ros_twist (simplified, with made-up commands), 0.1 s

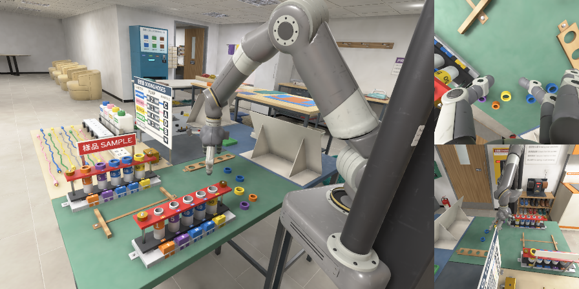R 507 256 921, -1 0 -100, 92 -39 -1, 51, tips 0 -38 176, 30 119 162, 0 36 178, -30 124 157. Base. Camera -275 549 1347, 86 -35 -37, -35 -94 8

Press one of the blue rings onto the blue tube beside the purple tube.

twist: {linear: {x: 0.178, y: -0.188, z: -0.050}, angular: {x: -0.03, y: 0.01, z: -0.34}}
gripper: {position: 0.051}
thumb: {thumb_x: 0.000, thumb_y: 0.000, thumb_z: 0.000}
index: {index_x: 0.000, index_y: 0.000, index_z: 0.000}
middle: {middle_x: 0.000, middle_y: 0.000, middle_z: 0.000}
ring: {ring_x: 0.000, ring_y: 0.000, ring_z: 0.000}
cmd_vel: {linear: {x: 0.000, y: 0.000}, angular: {z: 0.00}}
